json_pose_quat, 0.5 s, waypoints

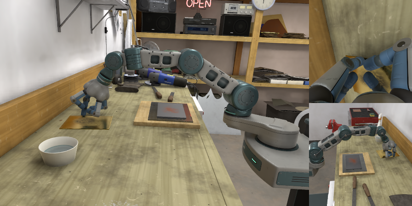R 847 -47 20, 52 -3 -85, -56 74 -37, 1, tips 0 1 158, 21 0 124, 0 21 125, -21 0 124. Camera 528 844 337, 3 -96 -28, -100 -4 4
{"arm": {"position": [0.847, -0.047, 0.020], "rotation": [0.246, -0.343, 0.900, -0.110], "gripper": 0.001, "thumb": [0.000, 0.001, 0.158], "index": [0.021, 0.000, 0.124], "middle": [0.000, 0.021, 0.125], "ring": [-0.021, 0.000, 0.124]}}

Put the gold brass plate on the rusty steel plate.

{"arm": {"position": [0.839, 0.027, 0.017], "rotation": [0.241, -0.388, 0.885, -0.095], "thumb": [0.000, 0.002, 0.157], "index": [0.021, 0.000, 0.125], "middle": [0.000, 0.021, 0.124], "ring": [-0.021, 0.000, 0.125]}}
